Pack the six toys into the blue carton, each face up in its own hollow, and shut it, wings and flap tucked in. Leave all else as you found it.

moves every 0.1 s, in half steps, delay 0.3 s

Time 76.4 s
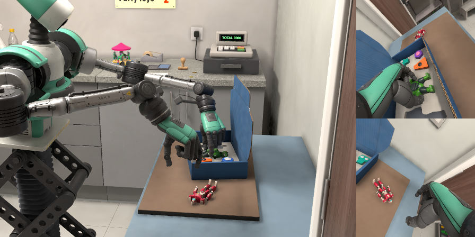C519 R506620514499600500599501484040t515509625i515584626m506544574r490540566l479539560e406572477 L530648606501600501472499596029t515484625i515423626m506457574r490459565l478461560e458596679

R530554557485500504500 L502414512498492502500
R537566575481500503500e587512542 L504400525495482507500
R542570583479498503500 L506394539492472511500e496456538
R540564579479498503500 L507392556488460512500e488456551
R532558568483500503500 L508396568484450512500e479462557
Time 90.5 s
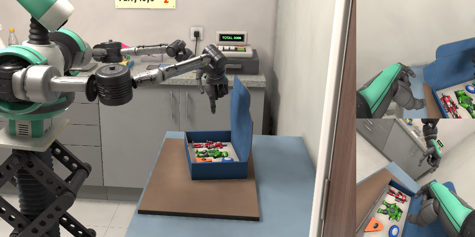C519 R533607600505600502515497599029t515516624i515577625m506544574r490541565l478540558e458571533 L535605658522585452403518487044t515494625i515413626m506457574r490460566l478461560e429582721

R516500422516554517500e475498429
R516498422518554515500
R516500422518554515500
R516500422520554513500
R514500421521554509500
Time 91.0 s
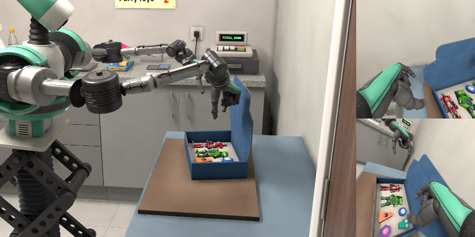C519 R536607581494599515558492581029t515516624i515577625m506544574r490540566l479539560e453571518 L535605658522585452403518487044t515494625i515413626m506457574r490460566l478461560e429582721

R514502421521554507500
R512502421521554505500
R512502423522554503500e455498449
R510502433520548503500e458496457
R509500445518540501500e468498469
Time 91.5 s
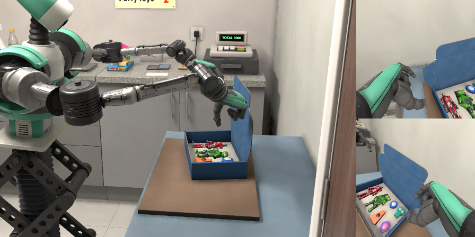C519 R540607561498593536590486541029t515516624i515577625m506544574r490540566l478539560e443574502 L535605658522585453403518487044t515494625i515413626m506457574r490460566l478461560e429582721

R506500460512528500500e475498478
R504498474508518499500
R502500488
hold
R500500500
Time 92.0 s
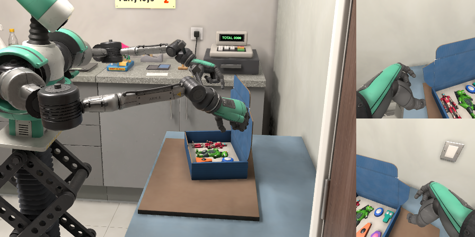C519 R543607546514586549599483502029t515516624i515577625m506544574r490540566l478539560e433573491 L535605658522585453403518487044t515494625i515413626m506457574r490460566l478461560e429582721

hold
R500500500500502500500t500497500i500503500 L502498500
R512498500502502498500t500492500i500509500 L514498502496498499500
R528498500507502497500t500490500i500510500 L529498507492496499500
R555498500515504496500 L555498511486496496500
R575498502519506495500 L575498512483496493500
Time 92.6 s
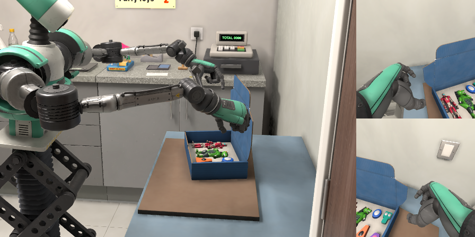C519 R543607545515586549599483501031t515515625i515578625m506544574r490540566l478539560e432573491 L536604658522585452403518487044t515494625i515413626m506457574r490460566l478461560e429582721

R573500513519504495500 L577500502483496493500
R559504525515504496500 L565502486485496494500
R536506540509504497500 L544506466491496495500
R516510551 L525512453e526506474
R504516553 L514516448
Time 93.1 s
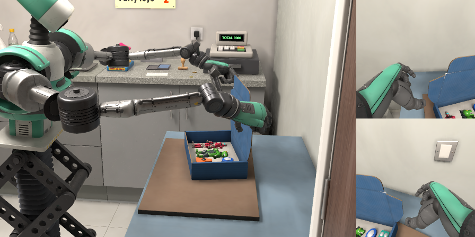C519 R559607548519578560598480495044t515506624i515587625m506544574r490540566l478539560e442578500 L552604659527577442404519481044t515494625i515413626m506457574r490460566l478461560e437586715

R502520549 L510516451
R501524547e512502516 L509522455
R501522545500502500500e508496513 L509524457500498500500
R498518536500510498500e504488503 L504520464500490498500
R494514523500518498500 L498516475498482498500
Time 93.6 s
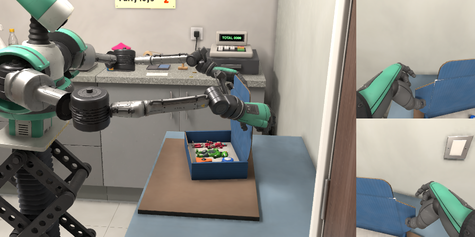C519 R563611560521576561598479493044t515506624i515587625m506544574r490540566l478539560e447580508 L558608646529575441404520479044t515494625i515413626m506457574r490460566l478461560e444589707

R491510509502524500500 L492510487498476498500
R488504498502530498500e491486482 L490502498498470498500
R486502496502534498500 L488500502498466498500
R485502494502542498500 L485500504498458498500
R483500491505550497500 L481502503498450498500e507518483
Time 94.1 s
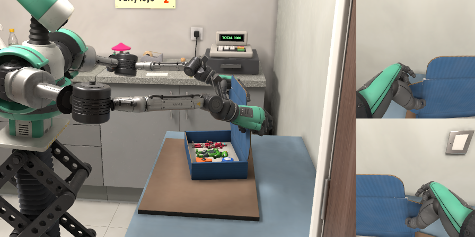C519 R563615567529576558596478480044t515506624i515587625m506544574r490540566l478539560e448576508 L558613640538574445409521466044t515494625i515413626m506457574r490460566l478461560e446593704

R481498493505554495500t500501500 L478502501499446496500m500500501e512518474
R480498499503554492500 L478500497499446494500e520520463
R478500511501548492500 L478502484499452494500t502497500e523520455
R477502521501540494500t501503500m500499499 L480504475501460496500t502496500
R479500531500526498500 L483502465500474498500r500501501
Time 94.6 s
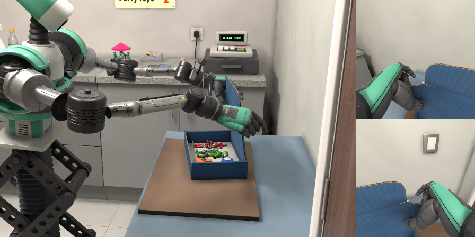C519 R558615564556572541575476439047t514504624i515587625m506544575r490541566l478539560e446581506 L554613642562571467435523427047t514496624i515413626m506456575r490459566l478461560e448599699

R482502536500516500500m500498500r500499501 L490502462502486500500t501500500m499502499
R489500533t500499500 L493500467502494500500t500501500
R494500523 L497500477
R501498504500498502500m500498500 L503498496502502500500
R508496487500494502500 L506496515502506502500
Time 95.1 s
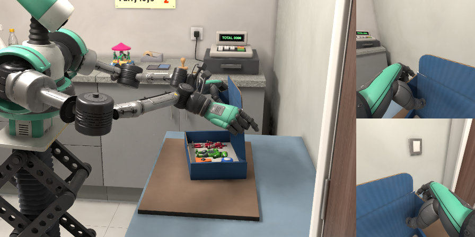C519 R554615569566570529560474424044t515507624i515587625m506545574r490540566l478539560e449584511 L551613637569570480452524416044t516493624i515413626m506456574r490460566l478461560e452602690

R512494474498492502500 L506494527502510502500
R509490469496488501500 L503490533502512502500
R497482467494482501500 L493484533506518503500m501501500
R487478470491478503500 L481478529509524505500e474476553
R484480475491480503500m500501500 L479480521510522504500m501499500e477476545
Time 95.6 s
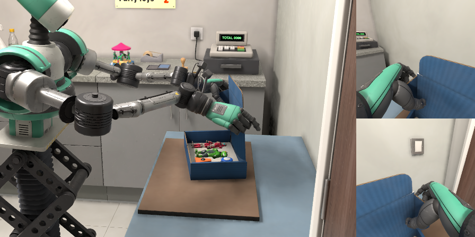C519 R556614567563571531564474428044t515506624i515587625m506543574r490540566l478539560e448584510 L552612639568570478448524418043t516493624i515413626m505457574r490460566l478461560e451601691

R486484484494484501500 L484484512506516503500m500499500
R493494493496490499500 L491494505
hold
R500500500 L502500502500500500500
hold
